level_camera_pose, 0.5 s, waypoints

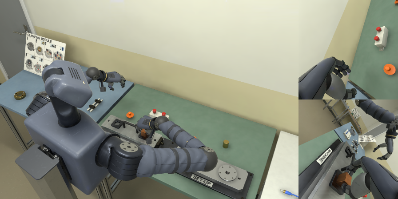R -94 1118 986, 0 94 34, -87 -17 47, 25, tips 15 28 124, 23 68 125, 6 69 125, -10 43 56, -22 42 51. L -256 1025 1267, -1 94 34, -93 12 -35, 44, tips 15 -17 125, 21 -77 126, 4 -77 126, -13 -77 122, -28 -79 109. Camera 2078, -4 67 74, 100 6 0
R476779497500594534413483547025t500500500i500500500m500500500r500500500l500500500 L436756567499594534407512465044t500500500i500500500m500500500r500500500l500500500

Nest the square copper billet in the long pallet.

R476781496500594535413483547032t500496500i500504500m500504500r500499500l501500500 L436756567499594534407512465045t500499500
